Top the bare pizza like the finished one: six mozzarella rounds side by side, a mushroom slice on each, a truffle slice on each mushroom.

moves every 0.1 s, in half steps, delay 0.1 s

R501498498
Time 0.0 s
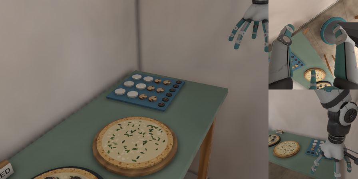C528 R614578485500600500456500410158t500410647i585472647m553573647r447573647l415472647e623444413

B503500500
B510499500
R498500501 B520498500
B530497500
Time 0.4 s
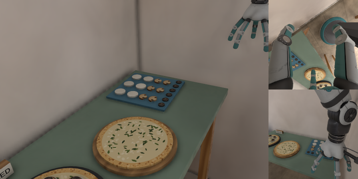C528 R613578486500600500455500410158t500410647i585472647m553573647r447573647l415472647e622444414

B539496501
B545495501
B548495500
B549495500
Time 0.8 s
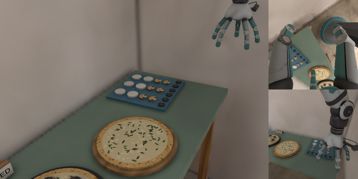C528 R595578498500600500456500410158t500410647i585472647m553573647r447573647l415472647e604444426

B548495501
B545496501
B540496500
B533497500
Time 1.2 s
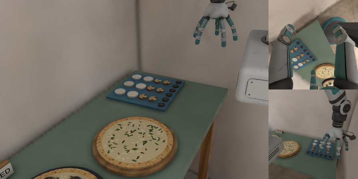C528 R577579508500600500456500410158t500410647i585472647m553573647r447573647l415472647e587444436

B524498500
B514499500
hold
hold
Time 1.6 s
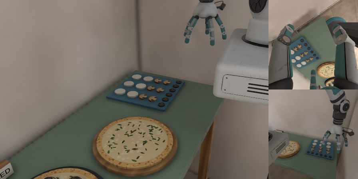C528 R571579512500600500456500410158t500410647i585472647m553573647r447573647l415472647e581444440

hold
hold
hold
hold
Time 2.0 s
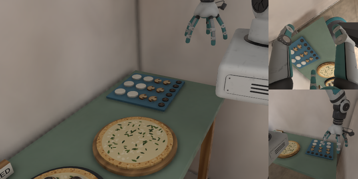C528 R572578512500600500456500410158t500410647i585472647m553573647r447573647l415472647e581444440

hold
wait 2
Ri503499499l497499499
Ri511497495l489497495
Ri514496493l486496493
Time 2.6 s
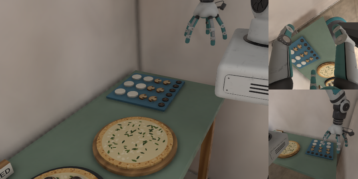C528 R572578512500600500456500410158t500410647i586472647m553573647r447573647l414472647e581444440

Ri522493485l478493485
hold
Ri512496491l488496491
Ri506498495l494498495
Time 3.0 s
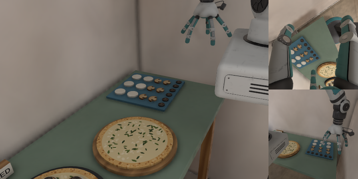C528 R572578512500600500456500410158t500410647i607465634m553573647r447573647l393465634e581444440

hold
Rt500501500
R494500500t500504500m498497500r502497500
R485500500t500507500m496494500r504494500
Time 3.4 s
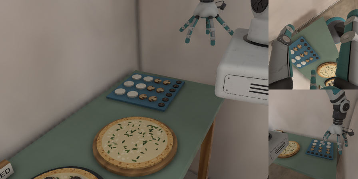C528 R571578512500600500456500410158t500411647i613463629m553573647r447573647l387463629e581444440

R473502501t500509500m494492500r506492500
R461506502t500510500m494492500r506492500
R449510504t500508500m494492500r506492500
R441512504t500507500m494491500r506491500
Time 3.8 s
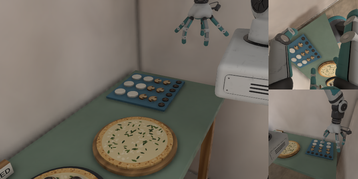C528 R564580512500600500456500410139t500423647i613463629m546563647r455563647l387463629e579445441

R437514505t500505500m494491500r506491500
R437516505t500506500m494491500r506491500
R438518507t500506500m494491500r506491500
R439520505t500507500m493491500r507491500
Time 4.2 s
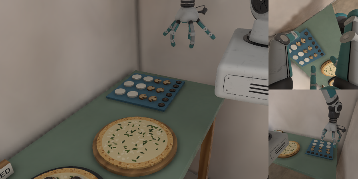C528 R551583514501600500456500410116t500430647i613463629m538552647r462552647l387463629e573448445

R439520505t500508500m493491500r507491500
R441520504t500508500m493491500r507491500
R441520504501498502500t500508500m493491500r507491500
R441522504t500508499m493491496r507491496
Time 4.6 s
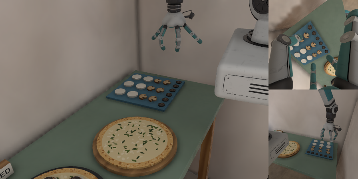C528 R537588515500600500456500410092t500440647i613463629m530541647r470541647l387463629e566452449

R441524504t500509500m497495499r503495499
R441526506t500510500m498497497r502497497
R443528505t500510499m498497497r502497497
R445530505t500509496m499498499r501498499
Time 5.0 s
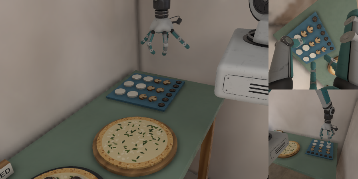C528 R523594517500600500456500410073t500452647i613463629m525534644r475534644l387463629e558458453

R447532504t500510497i498500501m494492496r506492496l502500501
R447534502t500502498i499500500m500500499r500500499l501500500
R451538503t500505499i499500500m498498499r502498499l501500500
R455544504t500499499i502500499m502504501r498504501l498500499
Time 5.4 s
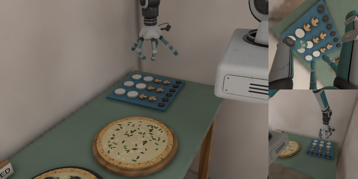C528 R511602518500600500456500410060t500460643i611464630m522530641r478530641l389464630e551465457

R461550502t500499499m501502501r499502501
R467554501t500498499
R475558501m501501500r499501500
R482560501
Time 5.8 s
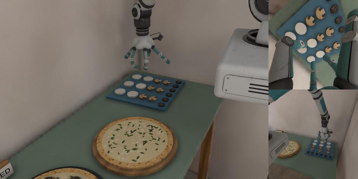C528 R502615519500600500456500410063t500460642i613464629m523532642r477532642l387464629e542478462

R488556501
R494548500
R499536498
R501524498
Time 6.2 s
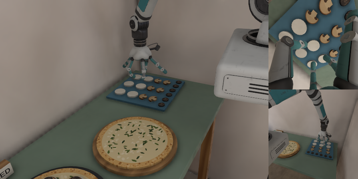C528 R500626519500600500456500410064t500460642i613464629m523533642r476533642l387464629e540484465

R502514499
R502508499
R500502500
hold
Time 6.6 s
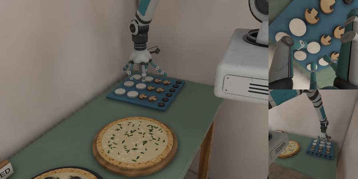C528 R500629519500600500456500410064t500460642i613464629m524533642r476533642l387464629e539487466

R501498498
hold
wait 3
R503496497
hold
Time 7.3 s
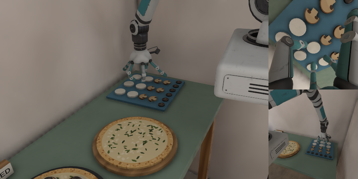C528 R500629519500600500456500410064t500460642i613464629m524533642r476533642l387464629e539488466

hold
hold
R500518500
R500536500
R500538500
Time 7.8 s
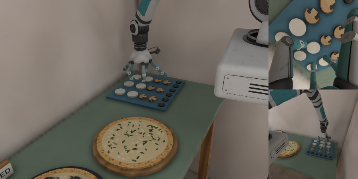C528 R500630519500600500456500410064t500460642i613464629m524533642r476533642l387464629e538489467

R500528500
R502520499
R502514499
hold
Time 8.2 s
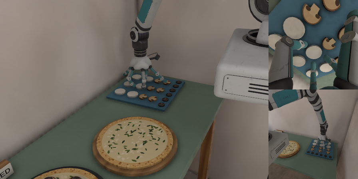C528 R500637519500600500456500410064t500460642i613464629m524533642r476533642l387464629e537494468

R501502498
R501498498
hold
hold
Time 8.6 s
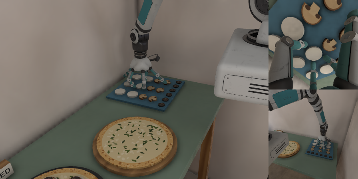C528 R500638519500600500456500410064t500460642i613464629m524533642r476533642l387464629e537495469

R502500499
R502504499
hold
hold
hold
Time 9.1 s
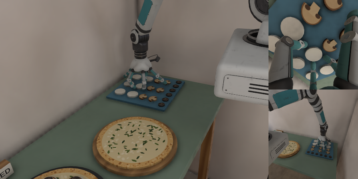C528 R500639519500600500456500410064t500460642i613464629m524533642r476533642l387464629e537496469

R501500498
R501504498
hold
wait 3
R502510499t500504495m498497496r502497496
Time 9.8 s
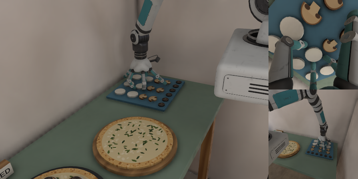C528 R500640519500600500456500410064t500460642i613464629m524533642r477533642l387464629e537496469

R502518499t500506494m496494492r504494492
R501516498t500505494m497496494r503496494
R501512498t500503497m497496495r503496495
Rm497496497r503496497
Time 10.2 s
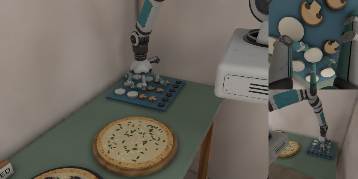C528 R500642520500600500456500410052t500466634i613464629m520527635r480527635l387464629e536498469

Rt500501500
R501502496t500502499
Rt500504499
R501498498t500501501m500500499r500500499
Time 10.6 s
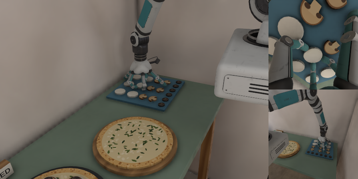C528 R500642520500600500456500410049t500466633i613464629m519525633r481525633l387464629e536498469

Rt500502500i498500502m498499499r501499499l502500502
R503496497t500502499i497501503l503501503
R501494498m498498499
R500490500i498501502l502501502
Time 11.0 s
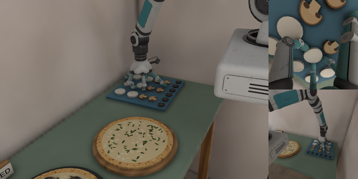C528 R500642519500600500456500410049t500467634i611464631m519526633r481526633l389464631e536498469

R500486500i498500501l502500501
R502480499
R502476499i499500500l501500500
R501472498i497501502l503501502
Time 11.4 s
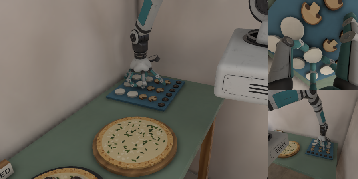C528 R500638519500600500456500410049t500467633i608465633m519526633r481526633l392465633e537495468

R501472498
R501482498
hold
hold
